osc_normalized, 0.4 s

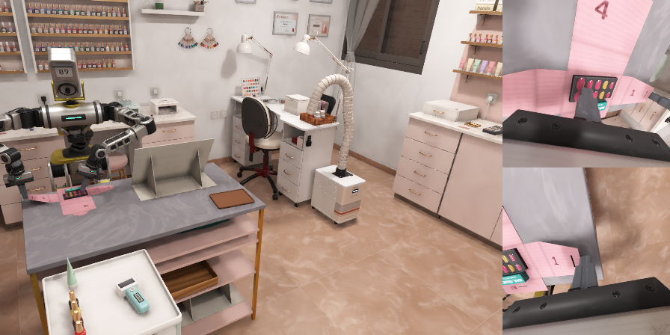R 402 -270 42, 0 9 -100, 5 -99 -9, 0. L 406 -23 32, 2 -46 -89, 4 -89 46, 0. Base. Camera 2180 -104 898, -78 47 -41, 49 87 6

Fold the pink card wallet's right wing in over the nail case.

[-0.011, 0.132, 0.180, 0.380, 0.016, -0.003, 1.00, 0.000, 0.000, 0.000, 0.000, 0.000, 0.000, 1.00, 0.000, 0.000, 0.000]
